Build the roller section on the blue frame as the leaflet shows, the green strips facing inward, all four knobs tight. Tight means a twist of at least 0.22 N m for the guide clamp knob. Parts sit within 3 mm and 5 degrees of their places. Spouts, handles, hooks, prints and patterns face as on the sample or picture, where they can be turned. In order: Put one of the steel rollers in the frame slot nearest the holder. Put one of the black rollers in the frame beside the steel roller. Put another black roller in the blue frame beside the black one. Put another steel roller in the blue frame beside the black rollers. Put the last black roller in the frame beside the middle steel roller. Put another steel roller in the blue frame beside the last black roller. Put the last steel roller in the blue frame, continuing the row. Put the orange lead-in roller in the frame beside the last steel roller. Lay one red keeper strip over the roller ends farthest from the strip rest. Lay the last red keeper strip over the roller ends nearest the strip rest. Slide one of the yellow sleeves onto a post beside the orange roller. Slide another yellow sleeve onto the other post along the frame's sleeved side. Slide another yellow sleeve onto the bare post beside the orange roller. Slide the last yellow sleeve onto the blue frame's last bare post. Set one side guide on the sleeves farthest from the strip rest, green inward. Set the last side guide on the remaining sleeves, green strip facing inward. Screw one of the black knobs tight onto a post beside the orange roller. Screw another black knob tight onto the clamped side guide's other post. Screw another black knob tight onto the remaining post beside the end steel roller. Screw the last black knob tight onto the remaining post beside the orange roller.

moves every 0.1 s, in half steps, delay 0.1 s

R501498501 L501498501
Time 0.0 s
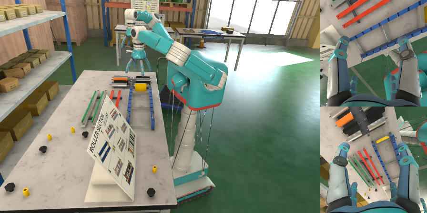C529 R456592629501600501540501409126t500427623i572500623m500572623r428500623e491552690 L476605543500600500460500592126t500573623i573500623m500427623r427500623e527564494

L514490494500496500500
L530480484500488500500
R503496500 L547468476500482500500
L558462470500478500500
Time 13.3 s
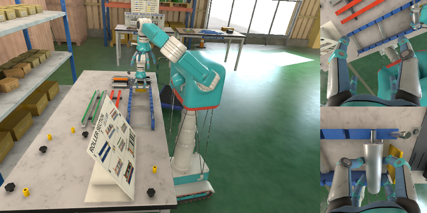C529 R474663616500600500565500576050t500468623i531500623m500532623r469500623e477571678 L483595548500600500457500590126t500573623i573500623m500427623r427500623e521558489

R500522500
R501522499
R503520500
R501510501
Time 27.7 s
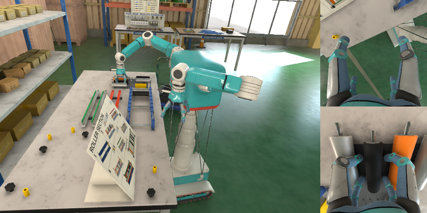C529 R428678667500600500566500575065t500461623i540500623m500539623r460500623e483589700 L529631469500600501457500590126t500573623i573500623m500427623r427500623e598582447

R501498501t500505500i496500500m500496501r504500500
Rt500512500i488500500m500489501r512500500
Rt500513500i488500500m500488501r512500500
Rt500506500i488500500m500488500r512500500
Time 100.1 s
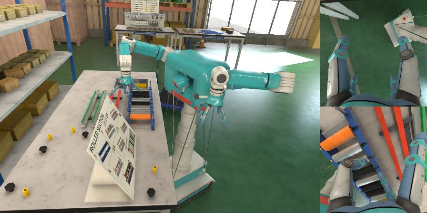C529 R457645545500600500457500590034t500474622i595500609m500521622r406500610e451584616 L572631465500600501428500570126t500573623i573500623m500427623r427500623e644582467

R476496527499464501500i503500497
R476496527500464500500i503500497r498500498
R476498527501464501500
R475500526501464501500i503500497
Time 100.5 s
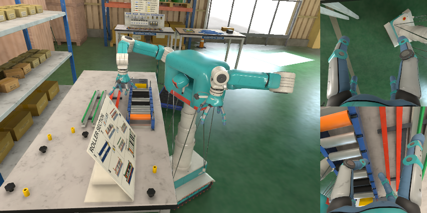C529 R451645551500600500435500576036t500475624i593500611m500524623r406500611e449585622 L572631465500600501428500570126t500573623i573500623m500427623r427500623e644582467

R475502526500466500500
R476506527500466500500r498500498
R478508526500464500500
R479512524500464500500
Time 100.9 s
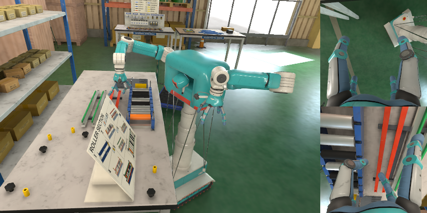C529 R446646556500600500417500556036t500475624i593500611m500525623r407500612e447587628 L572631465500600501428500570126t500573623i573500623m500427623r427500623e644582467

R479516524500464500500r498500498
R479524524500464500500
R477532523500466500500r498500498
R479538521500466500500r495500496
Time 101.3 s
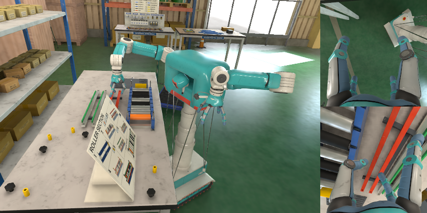C529 R441651561500600500405500532036t500475624i593500611m500525623r408500613e445590632 L572631465500600501428500570126t500573623i573500623m500427623r427500623e644582467

R482542521500464503500
R486548517500464503500
R493554510500466500500
R497550503500472500500
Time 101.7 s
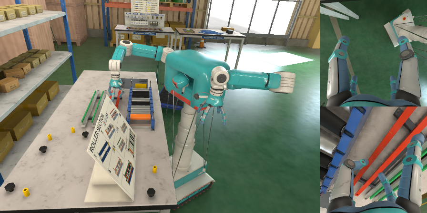C529 R437661565500600500400500507036t500475624i593500611m500525623r405500610e444595636 L572631465500600501428500570126t500573623i573500623m500427623r427500623e644582467

R500540500500480500500e499518496
R501526501500488500500e500506497
R501510501500494500500e500500497
Re500500500
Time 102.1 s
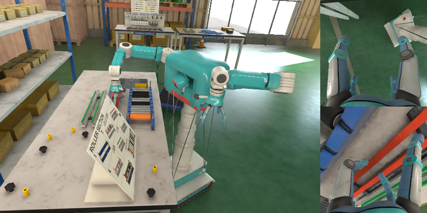C529 R437670565500600500400500493036t500475624i593500611m500525623r404500609e444600635 L572631465500600501428500570126t500573623i573500623m500427623r427500623e644582467

hold
hold
R501518501
R501538501
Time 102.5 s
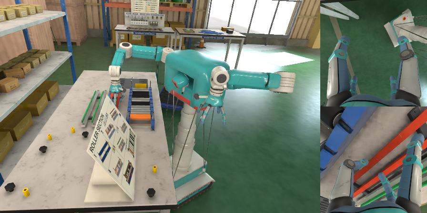C529 R437670565500600500400500493036t500475624i593500611m500525623r404500609e444600635 L572631465500600501428500570126t500573623i573500623m500427623r427500623e644582467

R501544501
R501538501
R501522501
hold
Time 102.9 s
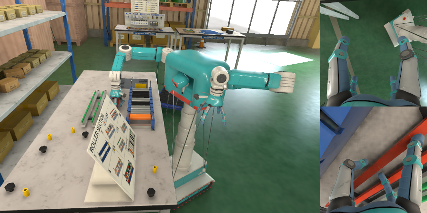C529 R437679565500600500400500493036t500475624i593500611m500525623r404500609e444604634 L572631465500600501428500570126t500573623i573500623m500427623r427500623e644582467

Ri505500496
Rt500506499i503500497m500497500
Rm500496500
Rt500506499m500496500
Rt500505500m500496500
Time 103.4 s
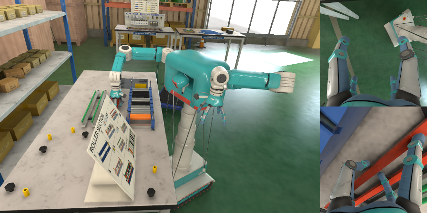C529 R437679565500600500400500493029t500480623i594500611m500522623r404500609e444605634 L572631465500600501428500570126t500573623i573500623m500427623r427500623e644582467

Rt500504500m500496500
Rt500504500m500496500
Rt500504500m500495500
Rt500499500m500495500
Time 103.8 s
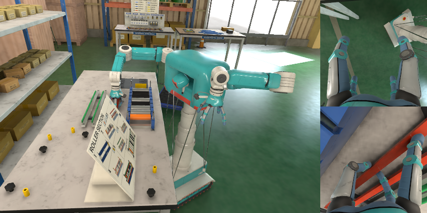C529 R437679565500600500400500493021t500484623i593500611m500518623r404500609e444605634 L572631465500600501428500570126t500573623i573500623m500427623r427500623e644582467

Rt500499500m500495500
Rt500505498m500494497
Rt500515493i501500499m500482489r502500501
Rt500523486i498500502m500472479r504500504
Rt500523485i496500503m500469477r507500505
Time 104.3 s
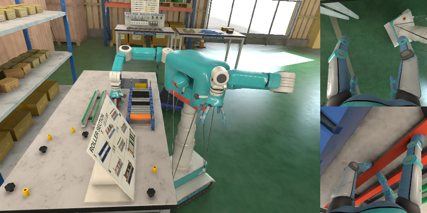C529 R437679565500600500400500493016t500486623i593500611m500514623r405500610e444605634 L572631465500600501428500570126t500573623i573500623m500427623r427500623e644582467

Rt500523485i494500504r507500505
Ri493500505r505500504
Ri495500504r505500504
Ri495500504
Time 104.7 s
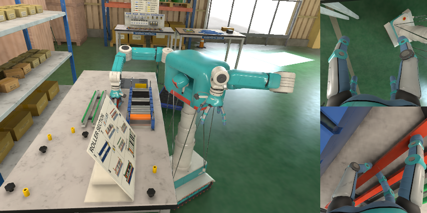C529 R437679565500600500400500493014t500487622i592500612m500514622r407500612e444605634 L572631465500600501428500570126t500573623i573500623m500427623r427500623e644582467

R503494500 L499498504500498500500
R503470500 L486500514500490500500
R500440500i493500505r505500504 L472500526500482500500
R500412500 L458502537500474500500
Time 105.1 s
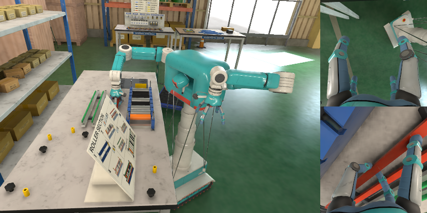C529 R437675565500600500400500493014t500487622i591500613m500514622r408500612e444604634 L570631467500600501425500566126t500573623i573500623m500427623r427500623e643581466

R504398501 L449504546500468500500
R518394501i494500504r507500505 L444504548500464500500
R537404503 L442504550500462500500
R568432505 L444504551500462500500
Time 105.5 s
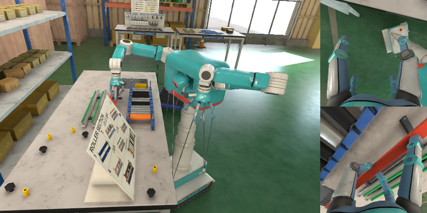C529 R439655565500600500400500493014t500487622i591500613m500514622r408500613e444594637 L558632476500600500412500547126t500573623i573500623m500427623r427500623e630580460

R592462509 L444504551500462503500
R605484511e506476500 L444504548500464503500
R608492508 L444504548500464500500e415488489
R609496507 L445504550500462500500
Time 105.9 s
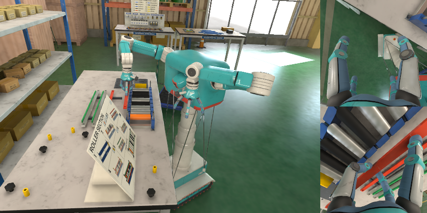C529 R459648567499600500400499493014t500487622i591500613m500514622r408500613e446588638 L546634486500600500402500521126t500573623i573500623m500427623r427500623e613580454

R609498509 L444502551500462500500
R605500511 L444504551500462500500
R596500508 L442504550501462501500
R576502505 L444504548501464501500
